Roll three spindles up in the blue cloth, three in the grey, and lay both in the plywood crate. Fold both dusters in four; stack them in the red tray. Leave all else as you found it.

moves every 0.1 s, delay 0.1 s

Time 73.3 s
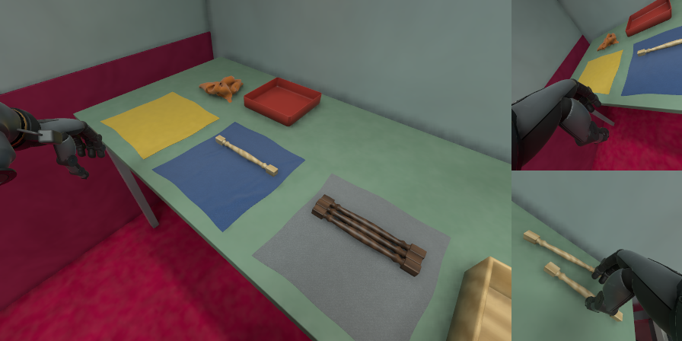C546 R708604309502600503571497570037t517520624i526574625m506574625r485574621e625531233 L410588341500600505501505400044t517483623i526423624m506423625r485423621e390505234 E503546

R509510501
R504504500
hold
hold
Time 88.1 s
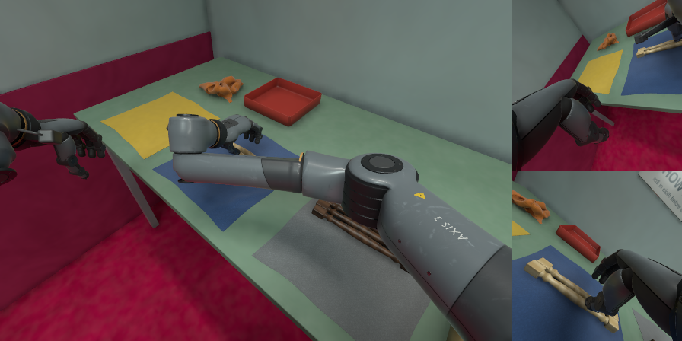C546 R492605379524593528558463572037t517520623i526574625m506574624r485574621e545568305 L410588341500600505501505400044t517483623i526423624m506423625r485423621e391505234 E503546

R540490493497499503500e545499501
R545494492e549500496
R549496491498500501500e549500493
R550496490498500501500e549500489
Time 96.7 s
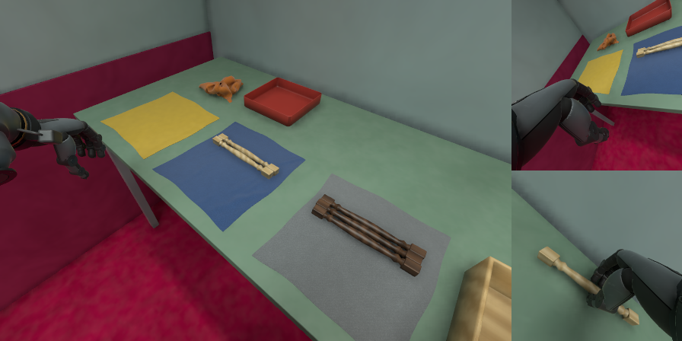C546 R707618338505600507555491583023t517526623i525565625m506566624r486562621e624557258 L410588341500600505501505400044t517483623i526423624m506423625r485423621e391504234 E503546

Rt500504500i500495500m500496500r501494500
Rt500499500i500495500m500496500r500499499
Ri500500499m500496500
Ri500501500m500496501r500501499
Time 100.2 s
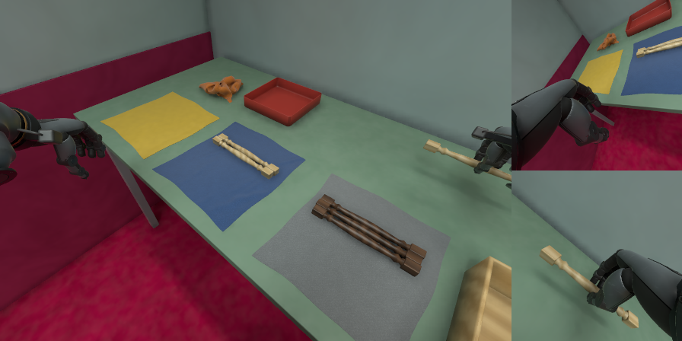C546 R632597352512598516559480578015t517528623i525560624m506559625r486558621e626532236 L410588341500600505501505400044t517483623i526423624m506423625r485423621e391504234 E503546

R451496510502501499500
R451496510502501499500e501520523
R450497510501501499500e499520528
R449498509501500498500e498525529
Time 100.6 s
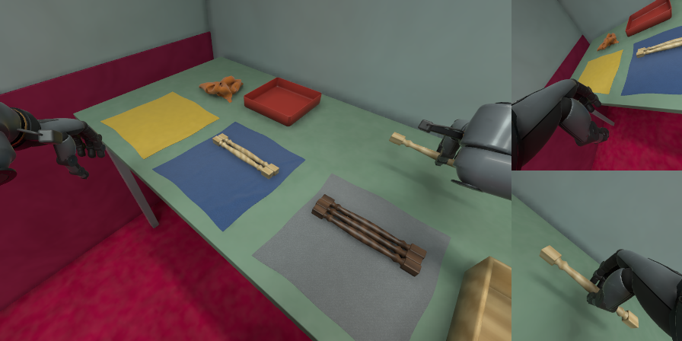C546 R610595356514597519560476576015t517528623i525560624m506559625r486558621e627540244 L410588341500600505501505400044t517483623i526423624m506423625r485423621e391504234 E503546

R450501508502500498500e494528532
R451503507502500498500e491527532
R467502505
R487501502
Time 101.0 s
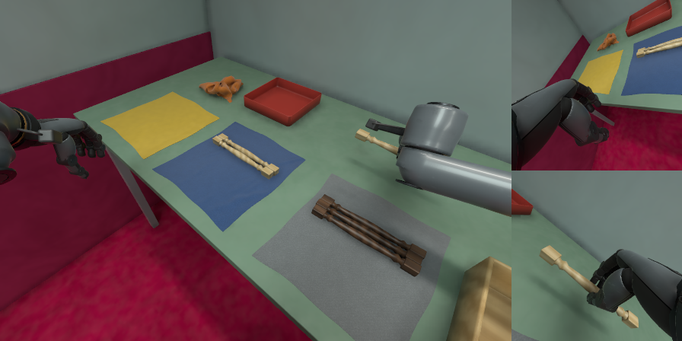C546 R589595359517596521560473576015t517528623i525560624m506559625r486558621e624551258 L410588341500600505501505400044t517483623i526423624m506423625r485423621e391504234 E503546

hold
hold
hold
hold
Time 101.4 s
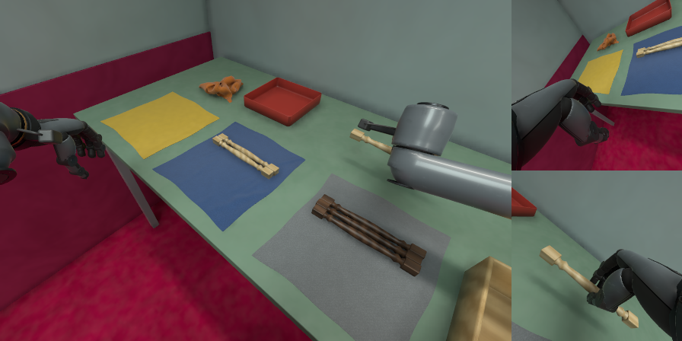C546 R588595360517596521560473575015t517528623i525560624m506559625r486558621e623553260 L410588341500600505501505400044t517483623i526423624m506423625r485423621e391504234 E503546

R479502503501500499500
R457504506502500498500
R448504508502500498500
R448505507502500498500e475520537
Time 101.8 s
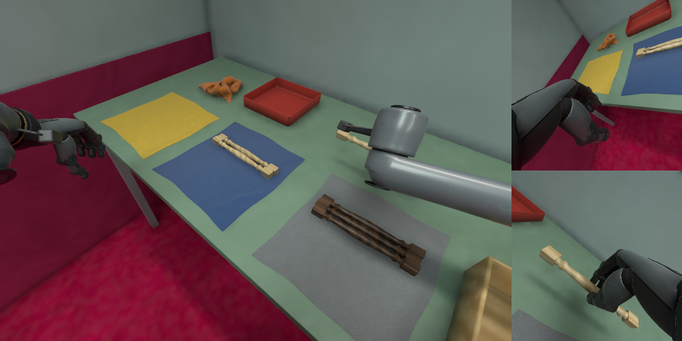C546 R576596362519596523559471575015t517528623i525560624m506559625r486558621e620558267 L410588341500600505501505400044t517483623i526423624m506423625r485423621e391504234 E503546

R449505506502500498500e472516536
R450504506502500498500e469513535
R450504507502500498500
R449504507502499498500
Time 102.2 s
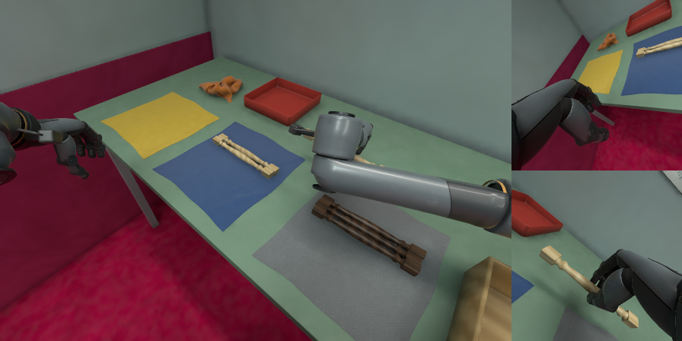C546 R554598365522594525559467574015t517528623i525560624m506559625r486558621e608566283 L410588341500600505501505400044t517483623i526423624m506423625r485423621e391504234 E503546

R449505506
R450505506502500498500e459506526
R450504506502500498500e457503524
R450504507502500498500e455503520
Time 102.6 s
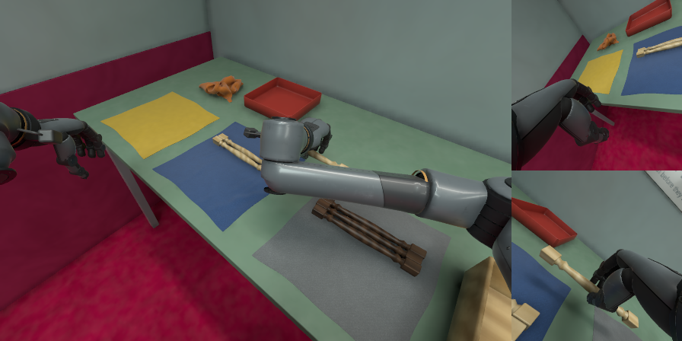C546 R532600368525593528557463573015t517528623i525560624m506559625r486558621e590570296 L410588341500600505501505400044t517483623i526423624m506423625r485423621e391504234 E503546

R450505507502499499500e453503517
R450504506502499499500e454501513
R450504506502500498500e451500510
R450504506502500498500e449498507
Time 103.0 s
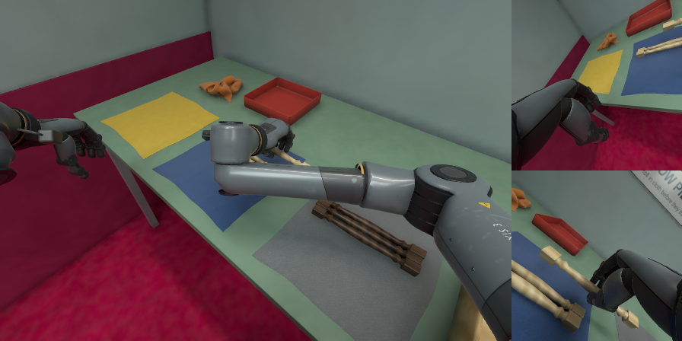C546 R510603371527591530556460572015t517528623i525560624m506559625r486558621e570572303 L410588341500600505501505400044t517483623i526423624m506423625r485423621e391504234 E503546

R452505506502499499500t500511498i500495499m500495498e451498503
R456506506502499499500e454498499
R464508504502499499500e460499497
R472511503
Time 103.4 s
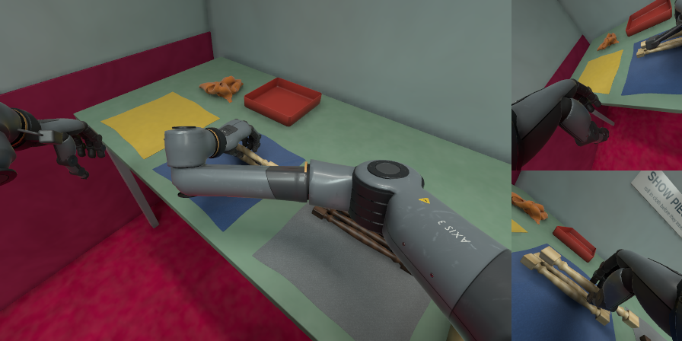C546 R490605373530590532555456571015t516528624i525560625m506559624r486558621e548571305 L410588341500600505501505400044t517483623i526423624m506423625r485423621e391504234 E503546

R482514502501500500500
R491517501501500500500
R496517500
R499514499
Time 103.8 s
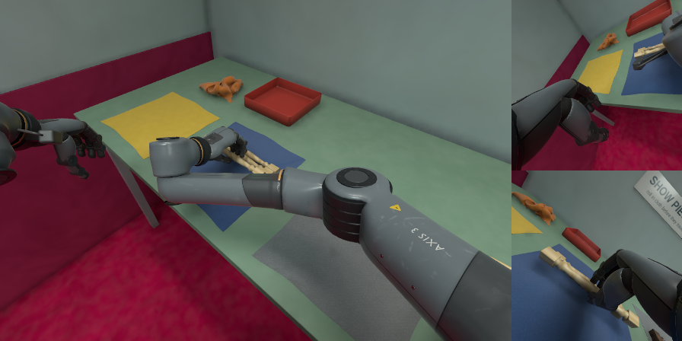C546 R483612374531589534555455571015t516528624i525560625m506559624r486558621e537572302 L410588341500600505501505400044t517483623i526423624m506423625r485423621e391504234 E503546

R500510499
R500506500
R500503500
hold
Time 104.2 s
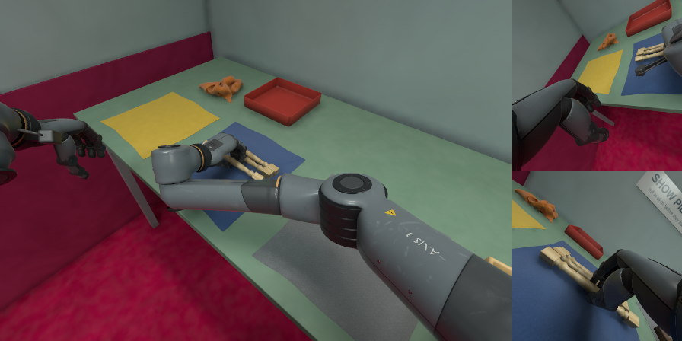C546 R483616374530589534554455571015t516528624i525560625m506559624r486558621e536574301 L410588341500600505501505400044t517483623i526423624m506423625r485423621e391504234 E503546

hold
hold
R501500501
R502501501
R503502502
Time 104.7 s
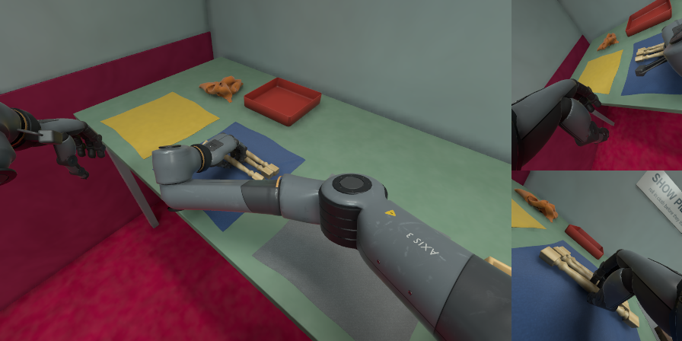C546 R483616374530589534554455571015t516528624i525560625m506559624r486558621e536575301 L410588341500600505501505400044t517483623i526423624m506423625r485423621e391504234 E503546

R503501503
R503500504
R503500503
R503500503
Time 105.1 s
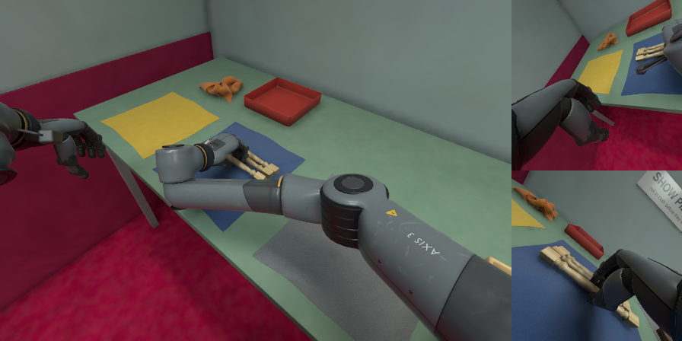C546 R484616376530589534554455571015t516528624i525560625m506559624r486558621e537575301 L410588341500600505501505400044t517483623i526423624m506423625r485423621e391504234 E503546

R502500502
hold
hold
R501499501
R502500502
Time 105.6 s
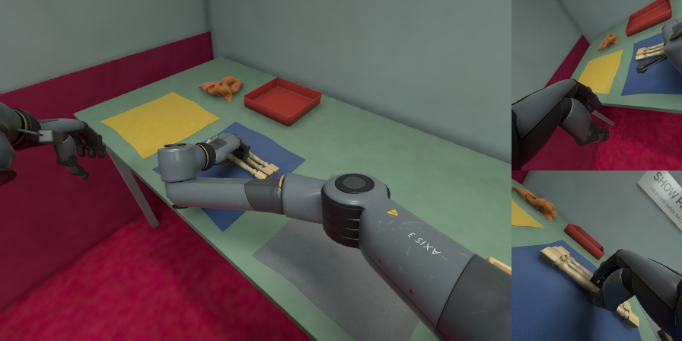C546 R485617376530589534554455571015t516528624i525560625m506559624r486558621e537575301 L410588341500600505501505400044t517483623i526423624m506423625r485423621e391504234 E503546

R503500502
R502500502
hold
hold
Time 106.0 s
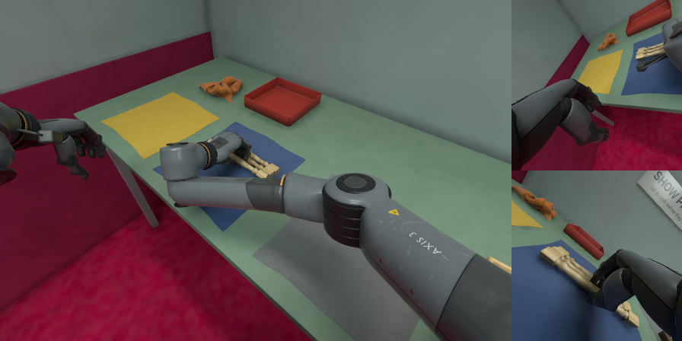C546 R486617377530589534554455571015t516528624i525560625m506559624r486558621e538575301 L410588341500600505501505400044t517483623i526423624m506423625r485423621e391504234 E503546

hold
R501499500500502500500t501506499i500497499m500498499
R501499501500504500500t500499500i500499500m500499500
R501499501500504500500i500501500m500501500r500501500
R500499500500503500500t500499500i500502500m500502500r500502500
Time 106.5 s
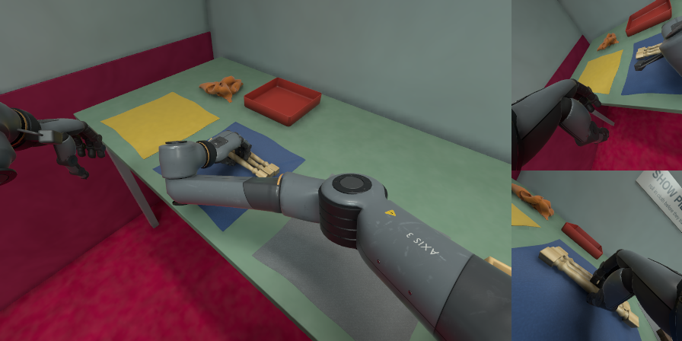C546 R486616378531589533557455569017t516526624i525560625m506559625r486557621e536575301 L410588341500600505501505400044t517483623i526423624m506423625r485423621e391504234 E503546

R501499501500502500500t500498500i500503500m500503500r500503500
Rt500496500i501507500m500508500r499509500
R501500501t500497500i501508500m500508500r499510500
R501500501t500500499
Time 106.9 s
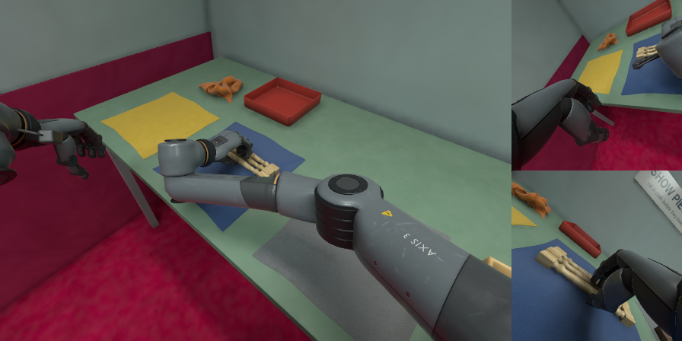C546 R486616378532589532559455567025t516524624i525565625m506565625r486564621e534574301 L410588341500600505501505400044t517483623i526423624m506423625r485423621e391504234 E503546

Ri500502500m500502500r500503500
hold
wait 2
R500498500t500497500i500503500m500504500r500503500 Lt500495500i500505500m500505500r500505500
R499497499
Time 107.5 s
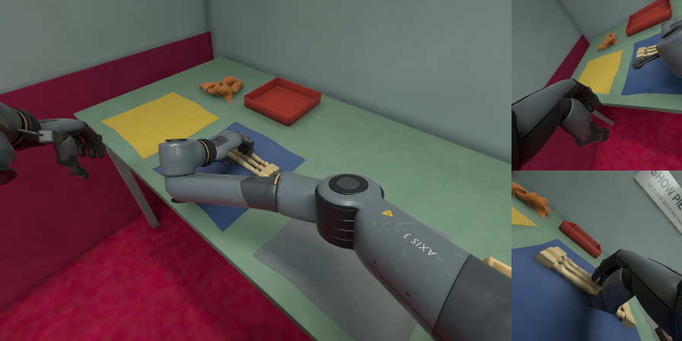C546 R486616378532589532559455567028t517525623i526569625m506569625r485569621e535574301 L410588341500600505501505400044t517483623i526423624m506423625r485423621e391504234 E503546

R499494498m500503500r500503500 Lt500499500i500500501m500501500
R499491498500499501500 Lt500495500i500501500m500501500
R500486498499499502500e508492505 Lt500499500m500501500
R501483497497498503500e511490507 L501500500t500497500i500503500
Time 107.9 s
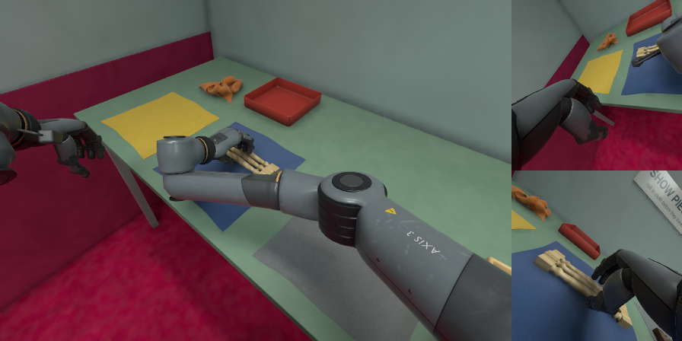C546 R486613378531590532559456568033t516522623i526572625m506572625r485572621e536574301 L410588341500600505501505400035t517478624i526426625m506427625r485428621e391504234 E503546

R504480496496496505500 L504500501t500501500i500501500
R510479495495495506500 L509499503
R520480494494493505500 L517499507
R530482492493490504500 L525500511500501500500
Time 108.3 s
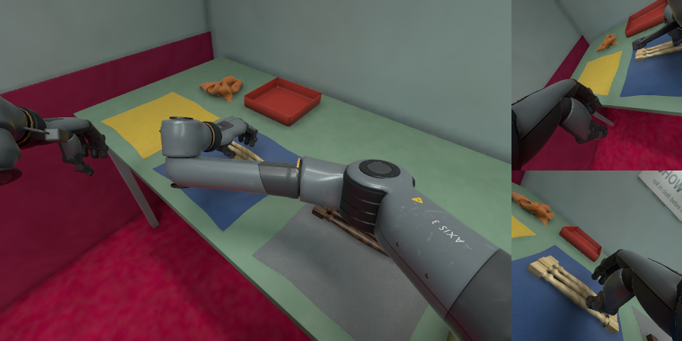C546 R489604375522593528557464574034t516522623i526572625m506572625r485572621e544570304 L413588342500600505501505400034t517478624i526428625m506428625r485428621e390505235 E503546

R537485491493488503500 L533501515
R541487490494487503500e559497495 L538500516500502500500
R536490491495489502500 L532499514501501500500
R530492493495491501500 L524498512e478575528
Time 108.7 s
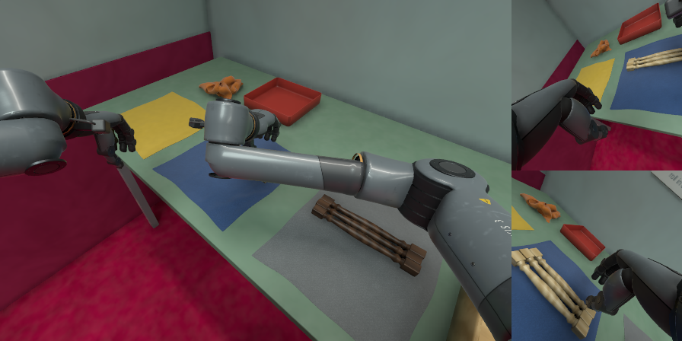C546 R504597371513596523544474586034t516522623i526572625m506572625r485572621e568570304 L427588348500600504499504400034t517478624i526428625m506428625r485428621e380521244 E503546

R526493493495492501500 L522499511e492562531
R531492493495491502500 L529500513500501500500
R540490491494488502500 L537501516500502500500
R546489490493486502500 L543500518
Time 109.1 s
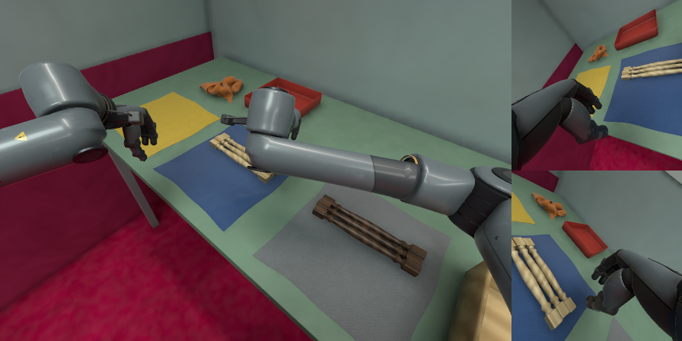C546 R518594368508598517531481593034t516522623i526572625m506572625r485572621e585569299 L439588354500600505499505400034t517478624i526428625m506428625r485428621e376549258 E503546

R546488489493486503500e548488469 L544499518500501500500
R542489490494488503500 L540499516501502500500
R537490491495489502500 L534500514
R528492493496491501500 L525500511
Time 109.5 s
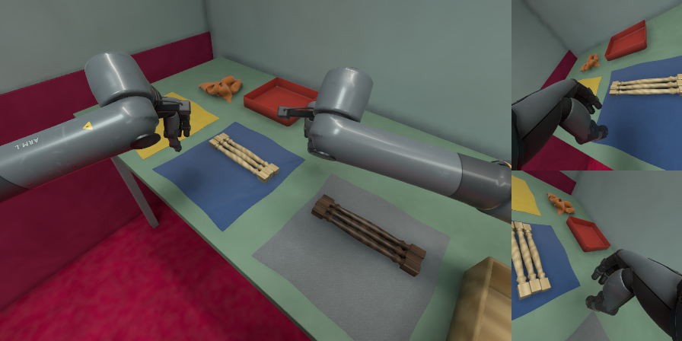C546 R536590363502600509512491599034t516522623i526572625m506572625r485572621e605565286 L457588362500600505496505400034t517478624i526428625m506428625r485428621e384562277 E503546

R518494496497495501500 L517500507
R509497498498497501500 L508500504
R503499499499499500500
L500500500
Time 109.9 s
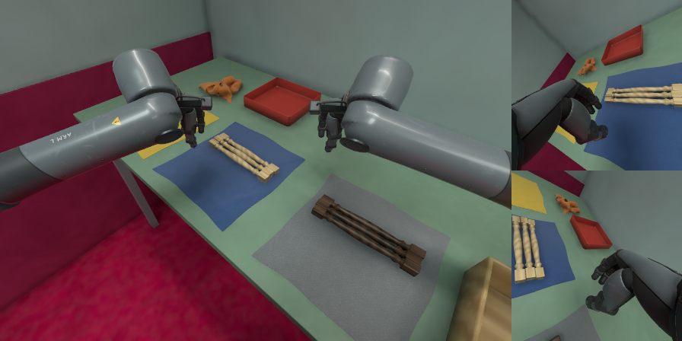C546 R543588361500600506504494600034t516522623i526572625m506572625r485572621e612562279 L463588365500600505496505400034t517478624i526428625m506428625r485428621e390565285 E503546

hold
hold
B500500498
B500500494
B500500488
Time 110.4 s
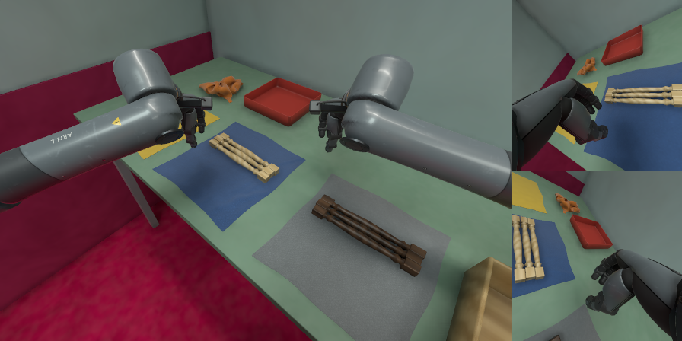C546 R543588361500600505505495600034t516522623i526572625m506572625r485572621e612562279 L463588365500600506496506400034t517478624i526428625m506428625r485428621e390565285 E503546

B500500481
B500500475
R502500500 L501500500 B500500470
L501500500500501500500 B500500465
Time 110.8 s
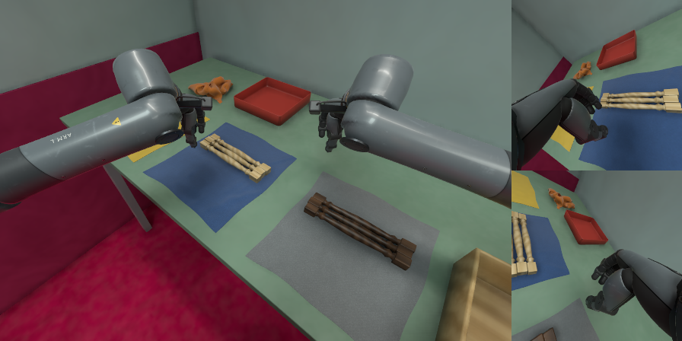C546 R543588361500600505505495600034t516522623i526572625m506572625r485572621e613562279 L463588365500600506496506400034t517478624i526428625m506428625r485428621e390565285 E503546

B500500460
B500500455
B500500450
L501500500 B500500446
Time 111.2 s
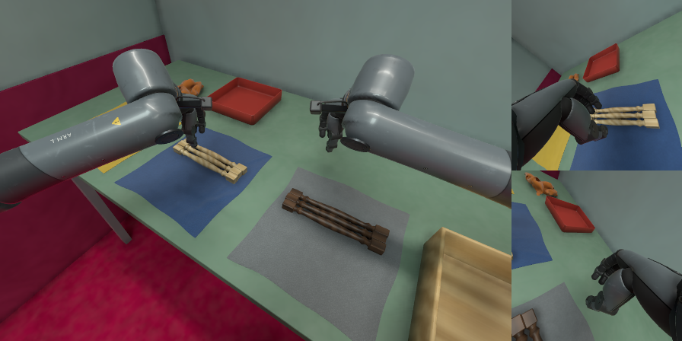C546 R544588361500600505505495600034t516522623i526572625m506572625r485572621e613562279 L464588365501600506495506400034t517478624i526428625m506428625r485428621e390565285 E503546

R501500499 B500500441
B500500437
B500500433
B500500430
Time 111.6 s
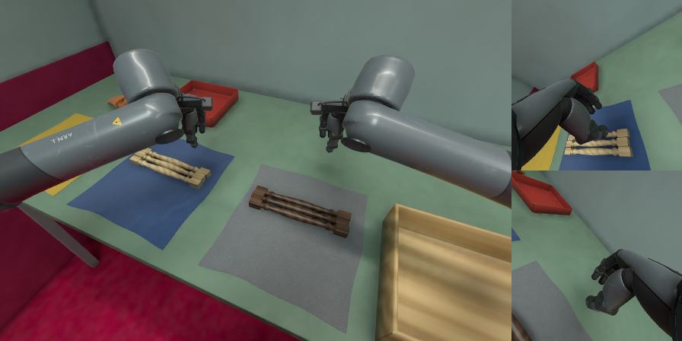C546 R544588361500600505505495600034t516522623i526572625m506572625r485572621e613562278 L464588365500600506495506400034t517478624i526428625m506428625r485428621e390565285 E503546

B500500426
B500500423
B500500420
L501499499 B500500418
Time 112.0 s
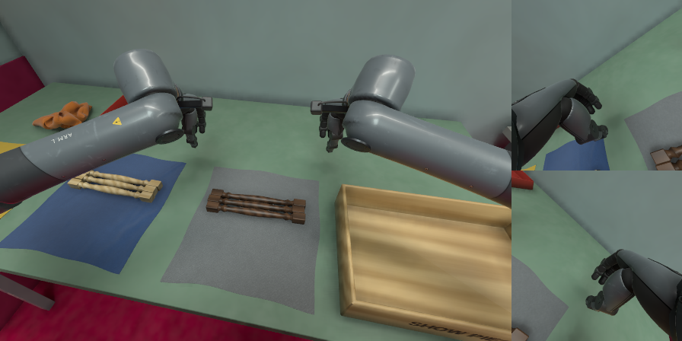C546 R544588361500600505505495600034t516522623i526572625m506572625r485572621e613562278 L464588365500600506495506400034t517478624i526428625m506428625r485428621e390565285 E503546

B500500417
B500500416
L500500500 B500500414
B500500413
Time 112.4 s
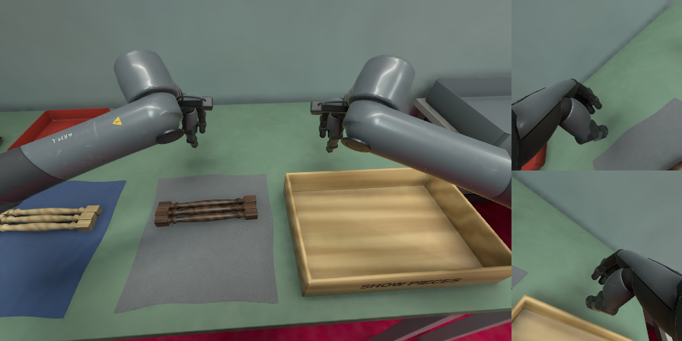C546 R544588361500600505505495600034t516522623i526572625m506572625r485572621e613562278 L464588365500600506495506400034t517478624i526428625m506428625r485428621e390565285 E503546

B500500414
R501499499 B500500414
B500500415
B500500416
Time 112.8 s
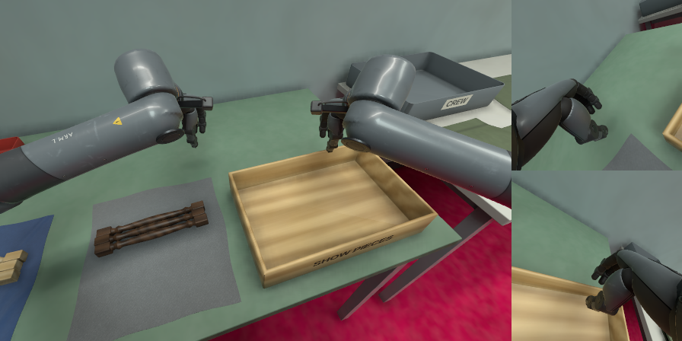C546 R544588361500600505505495600034t516522623i526572625m506572625r485572621e613562278 L464588365500600506495506400034t517478624i526428625m506428625r485428621e390565285 E503546

R500500500 B500500418
B500500419
B500500421
B500500424
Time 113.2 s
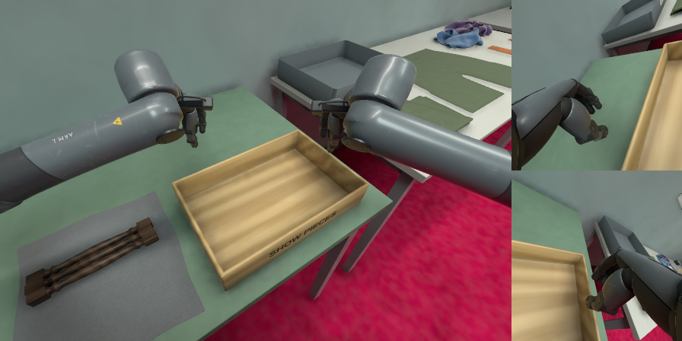C546 R544588361500600505505495600034t516522623i526572625m506572625r485572621e613562278 L464588365500600506495506400034t517478624i526428625m506428625r485428621e390565285 E503546

B500500428
B500500432
R499500500 B500500435
B500500439
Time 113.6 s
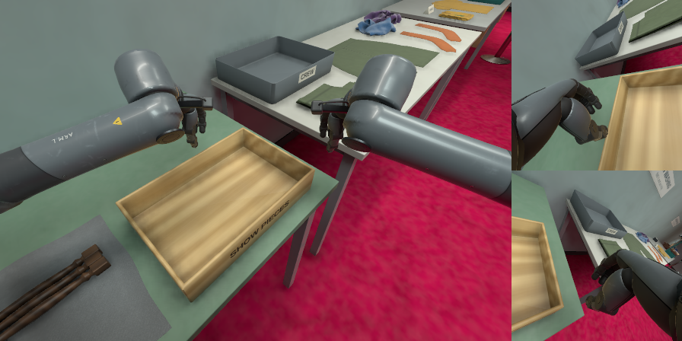C546 R544588361500600505505495600034t516522623i526572625m506572625r485572621e613562278 L464588365500600506495506400034t517478624i526428625m506428625r485428621e390565285 E503546

B500500443
B500500448
L499500499 B500500453
R499499500 B500500458
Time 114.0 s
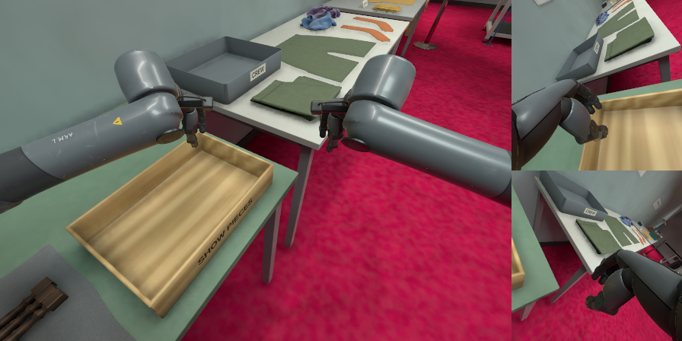C546 R544588361500600505505495600034t516522623i526572625m506572625r485572621e613562278 L464588365500600506495506400034t517478624i526428625m506428625r485428621e390565285 E503546

B500500464
R499500500 L499500500 B500500469
B500500474
B500500479
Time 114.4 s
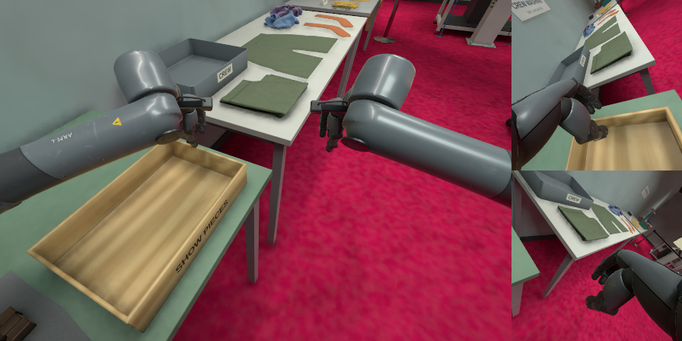C546 R543588361500600506505494600034t516522623i526572625m506572625r485572621e613562278 L464588365500600506495506400034t517478624i526428625m506428625r485428621e390565285 E503546

B500500486
R499500500 L499500500 B500500492
hold
B495500500
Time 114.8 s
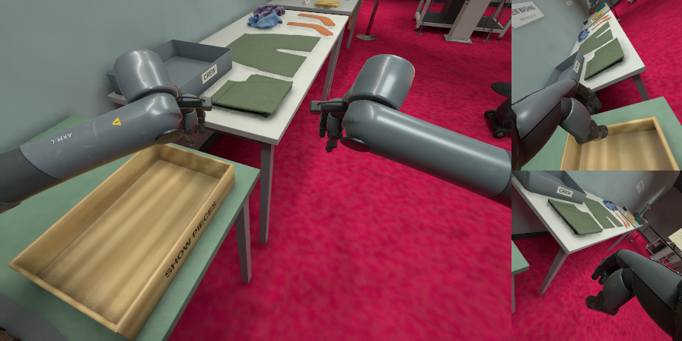C546 R543588361500600506505494600034t516522623i526572625m506572625r485572621e612562279 L463588365500600506495506400034t517478624i526428625m506428625r485428621e390565285 E503546

B487500500
L500498497 B478500500
R500497496 L500497496 B470500501
B462500501
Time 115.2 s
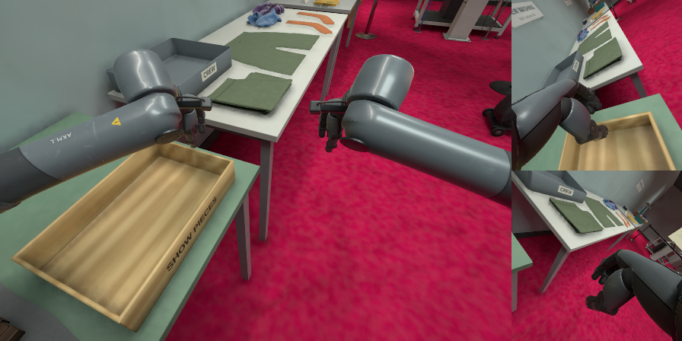C546 R543588361500600505505495600034t516522623i526572625m506572625r485572621e612562278 L463588364500600505495505400034t517478624i526428625m506428625r485428621e390565284 E503546

B455500501
B449500500
B444500501
B439500501
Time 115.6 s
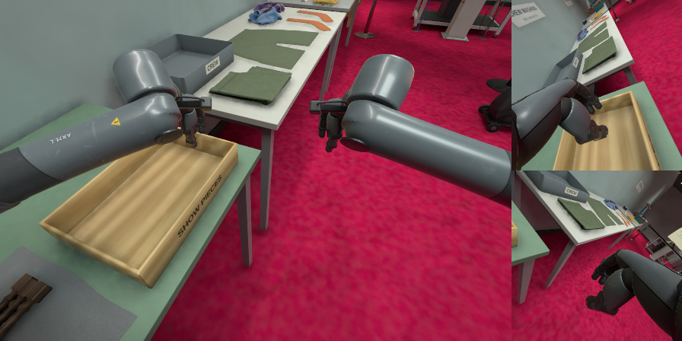C546 R543588361500600505505495600034t516522623i526572625m506572625r485572621e613562278 L463588364500600505495505400034t517478624i526428625m506428625r485428621e390565284 E503546

B435500501
B432500500
B431500500
B430500501
